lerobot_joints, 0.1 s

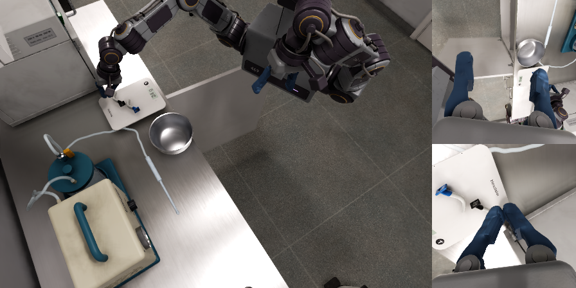R joints 151 20 -7 78 26 -44 78, 487 -437 1057, 34 -19 -92, 80 -46 39, 0. L joints 158 1 40 42 -41 -115 -60, 348 62 1313, 19 -10 -98, 72 -66 20, 72. Torso joints 416. Base. Camera 751 154 1825, -36 -22 -91, -54 84 2
{"right_j1.pos": 151.5, "right_j2.pos": 20.3, "right_j3.pos": -6.8, "right_j4.pos": 77.6, "right_j5.pos": 26.1, "right_j6.pos": -44.1, "right_j7.pos": 78.0, "right_grip.pos": 0, "left_j1.pos": 158.3, "left_j2.pos": 0.6, "left_j3.pos": 39.6, "left_j4.pos": 41.7, "left_j5.pos": -41.0, "left_j6.pos": -114.7, "left_j7.pos": -59.6, "left_grip.pos": 100, "t1.pos": 416.1, "forward.pos": 0.0, "left.pos": 0.0, "turn_left.pos": 0.0}

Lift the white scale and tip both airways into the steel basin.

{"right_j1.pos": 139.5, "right_j2.pos": 24.0, "right_j3.pos": -6.3, "right_j4.pos": 66.8, "right_j5.pos": 22.2, "right_j6.pos": -42.9, "right_j7.pos": 77.0, "right_grip.pos": 0, "left_j1.pos": 158.3, "left_j2.pos": 0.6, "left_j3.pos": 39.6, "left_j4.pos": 41.7, "left_j5.pos": -41.0, "left_j6.pos": -114.7, "left_j7.pos": -59.6, "left_grip.pos": 100, "t1.pos": 416.0, "forward.pos": 0.0, "left.pos": 0.3, "turn_left.pos": 0.0}
